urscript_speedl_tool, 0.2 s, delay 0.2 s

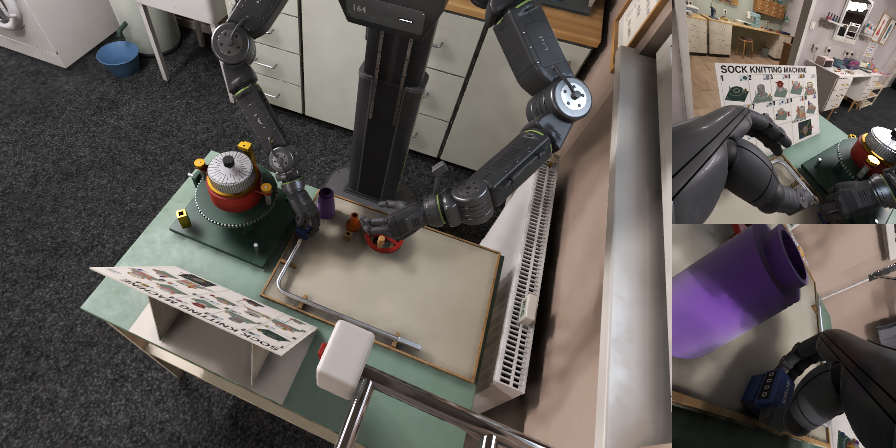R -52 938 605, -16 94 -30, 75 -8 -66, 32, tips 13 16 104, 20 60 105, 5 62 105, -8 34 49, -18 33 44. L 108 697 490, -60 57 56, 68 -1 73, 46, tips 13 -10 105, 20 -69 105, 5 -68 106, -8 -34 55, -18 -33 50. Base. Camera 981, 3 83 55, 100 -4 0

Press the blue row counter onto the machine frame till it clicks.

speedl(in_tool([-0.014, -0.038, -0.112, -0.01, 0.01, -0.05]), a=5) # right
rq_move(199) # right
set_thumb([0.000, 0.000, 0.000]) # right
set_index([0.000, 0.000, 0.000]) # right
set_middle([0.000, 0.000, 0.000]) # right
set_ring([0.000, 0.000, 0.000]) # right
set_little([0.000, 0.000, 0.000]) # right
speedl(in_tool([0.000, 0.000, 0.000, 0.00, 0.00, 0.00]), a=5) # left
rq_move(109) # left
set_thumb([0.000, 0.000, 0.000]) # left
set_index([0.000, 0.000, 0.000]) # left
set_middle([0.000, 0.000, 0.000]) # left
set_ring([0.000, 0.000, 0.000]) # left
set_little([0.000, 0.000, 0.000]) # left
set_base([0.000, 0.000, 0.00])
